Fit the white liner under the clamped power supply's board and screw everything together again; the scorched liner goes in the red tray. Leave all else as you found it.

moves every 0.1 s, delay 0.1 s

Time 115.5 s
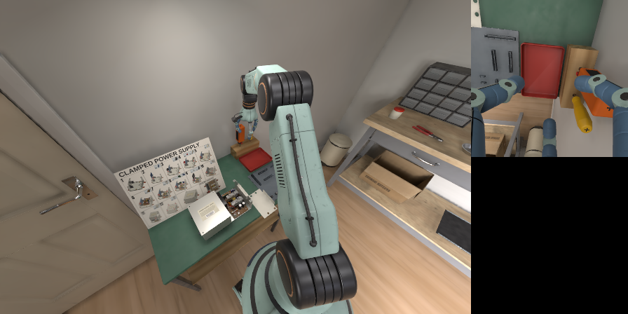C547 R514629420501600500479501598068t500458647i536521647m464521647e524545337

R487487532501482501500
R490503523500482501500
R494518514500483500500
R498516507500490500500
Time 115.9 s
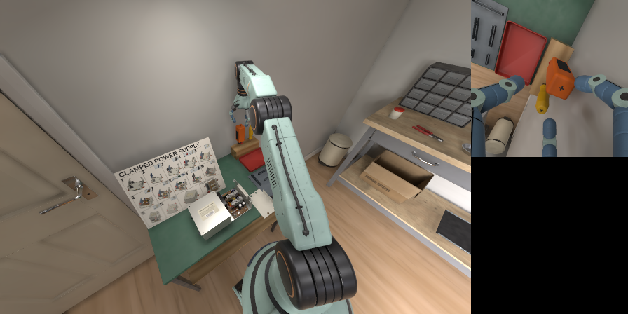C547 R508623433500600500451500587068t500458647i536521647m464521647e522565348

hold
hold
hold
hold
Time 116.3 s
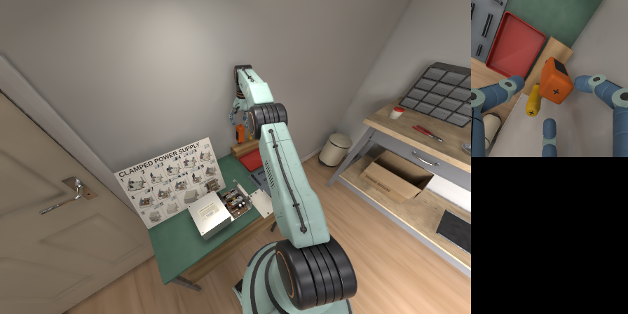C547 R507627435500600500443500582068t500458647i536521647m464521647e521569350

hold
R499515500500501500500t500506500i496498500m505497500
R498530501500503500500
R498539501t500506500i496498500
R498541500t500506500i496497500m505497500
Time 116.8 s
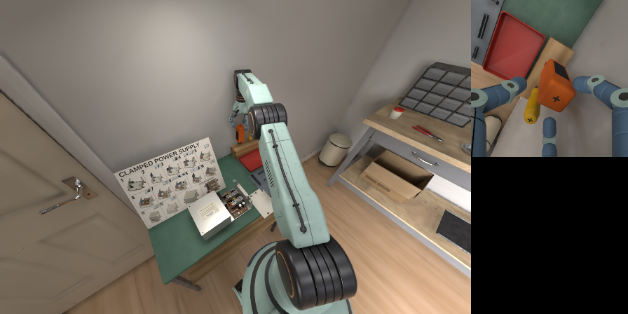C547 R507634435500600500445500583061t500463647i534520647m466519647e521570350

R499540500500500500500t500506500i496497500m505497500
R499536501t500506500i496497500m505497500
R500528500t500506500i496498500m505497500
R500520499t500506499i496498500m500500499
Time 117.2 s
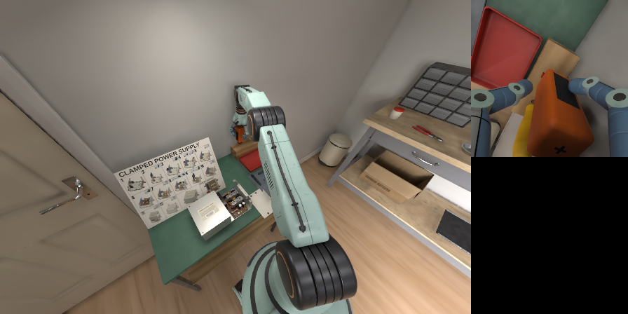C547 R506650436499600501445499584049t500470647i529516647m472516647e521573351

R499510500t500506499i495498500
Rt500506500i500501500
Ri501501500m500501500
R500501500t500504500
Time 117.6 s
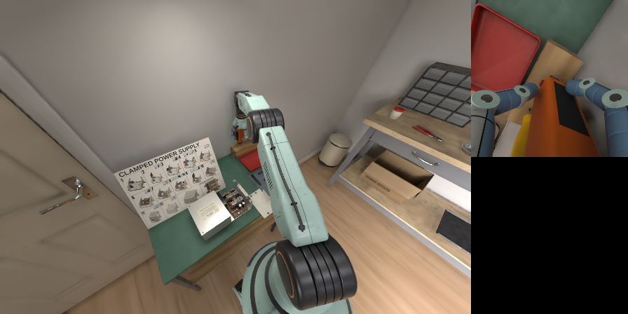C547 R506655436499600501446499584042t500477646i527515647m471516646e521575352

Rt500505500m500501500
Rt500501500i498499500m501500500
Rt500512494i483491493m516491494
Rt500523487i469483484m530483485
Rt500530481i463479475m538479476
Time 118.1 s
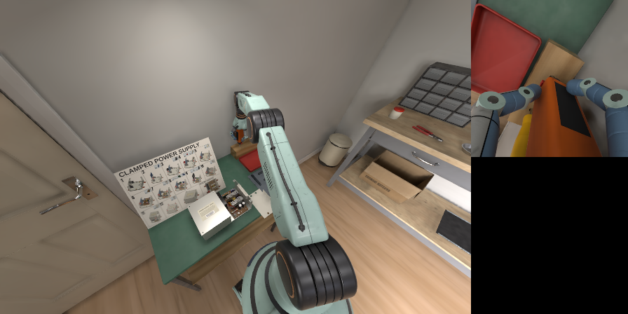C547 R506656436500600501445499584038t500481647i526515646m472516646e521575352

Rt500528482
Rm536481477
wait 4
R500483501
R500464500
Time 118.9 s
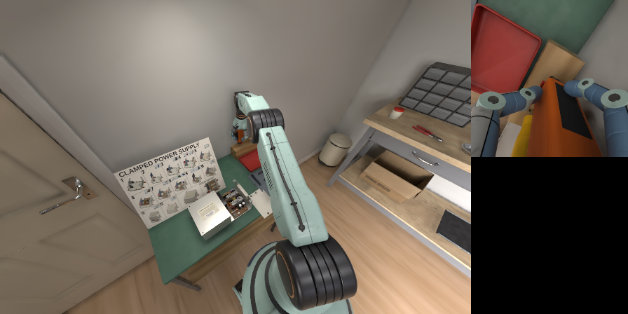C547 R506656436500600500445499584034t500483645i525513646m473514645e521575352

R499446498
R499442492
R500459478
R500481464
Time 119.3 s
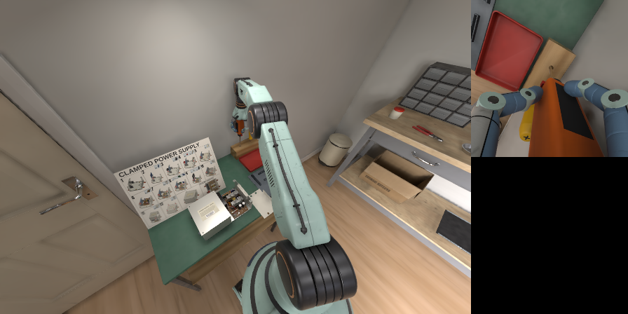C547 R506637434500600501445499584034t500484645i525514646m474515645e521566348

R500490455t500526484
R500492445
R500494437
R500495434
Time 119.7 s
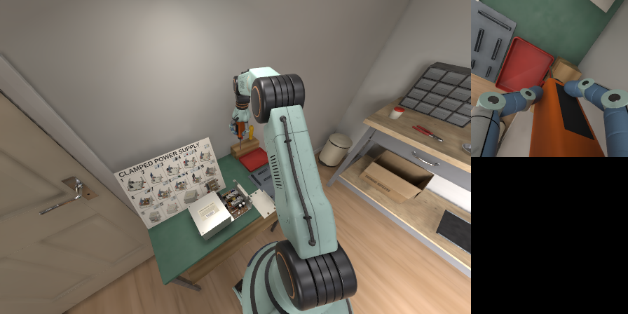C547 R506631415500600501445499584034t500484645i525514646m474515645e521542334

R500496432
R500496432499499500500
R500496433
R500496434
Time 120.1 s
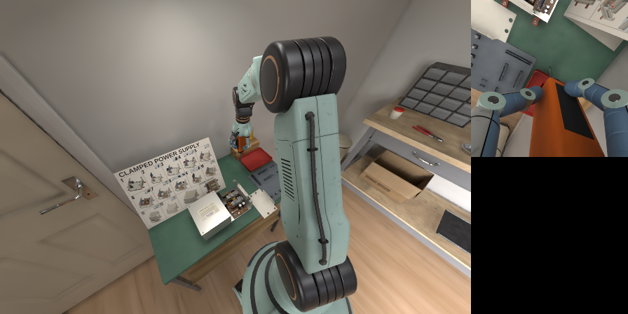C547 R506630386500600501445499583034t500484645i525514646m474515645e523523313

R500496434
R500496433
R500496433
R500496433
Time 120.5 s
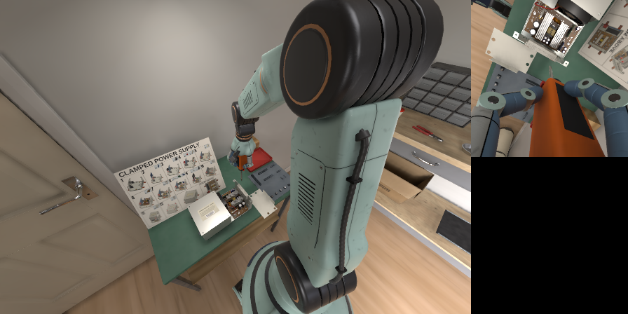C547 R506629357500600501445499583034t500484645i525514646m474515645e526513291

R500501436
R500521455
R499541478
R499546493t500525485
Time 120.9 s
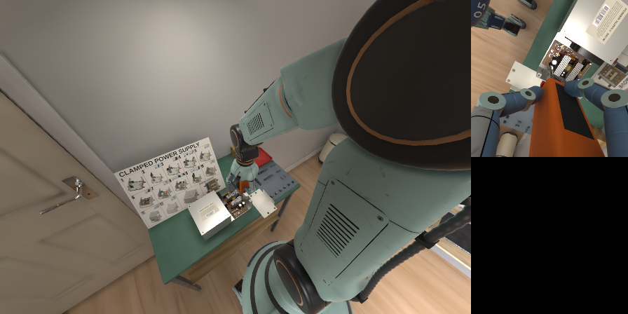C547 R505632332500600501445499583034t500484645i525514646m474515645e530508276

R500538499
R500520500
R500506499
hold
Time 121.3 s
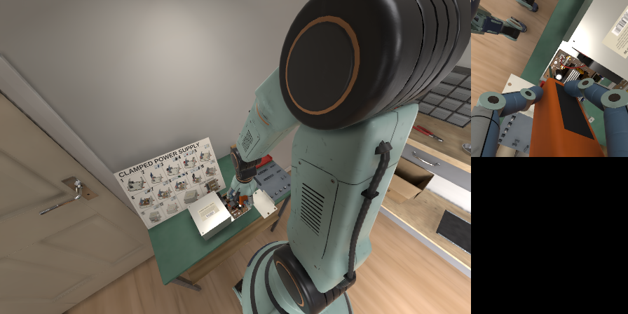C547 R505649329500600500445500583034t500484645i525513646m474515645e524512288

hold
R498501499503500501500
R497504497505500502500i463481476m536480476
R495507499504499502500
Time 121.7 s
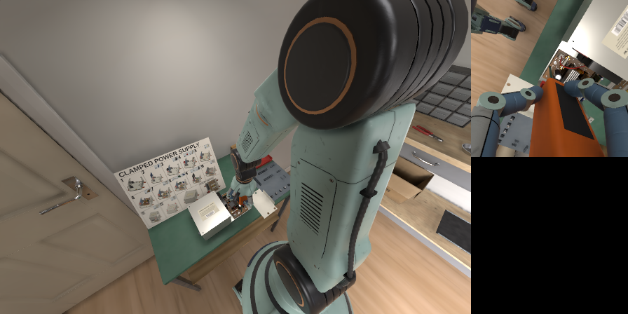C547 R505649329499600502445498583034t500484645i525513646m474515645e524512288

R494508502
R496507502500500500500
R498505501
R500502500
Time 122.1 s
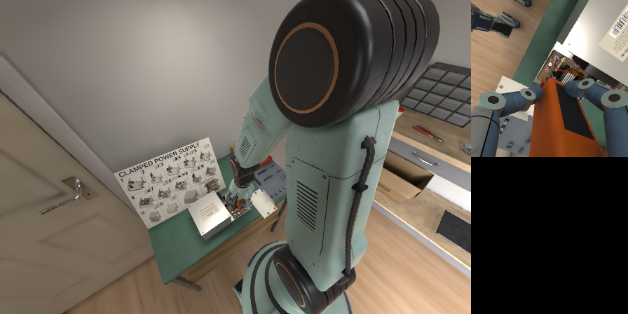C547 R503653329498600505444495583034t500484645i525514646m473514645e522513291

hold
hold
R500502500
R500504499
